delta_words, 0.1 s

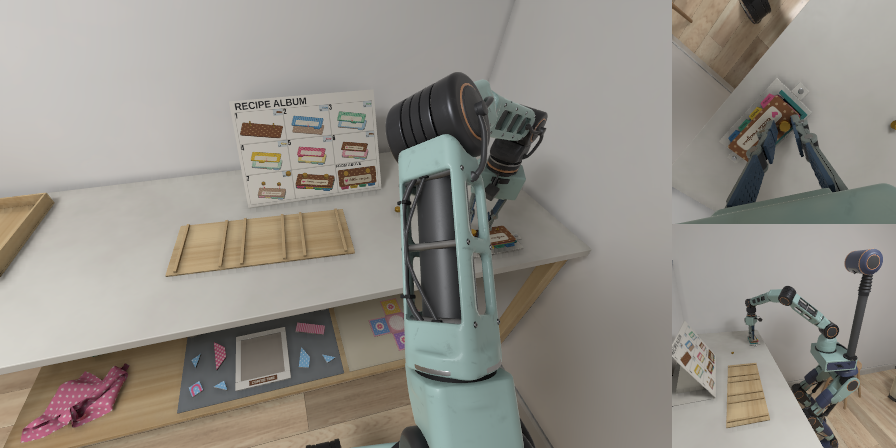R 357 534 565, -1 100 0, -95 -1 30, 27. Base. Camera 579, 0 68 74, 100 0 0

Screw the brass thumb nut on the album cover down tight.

R up 1 ccw 17 open 1
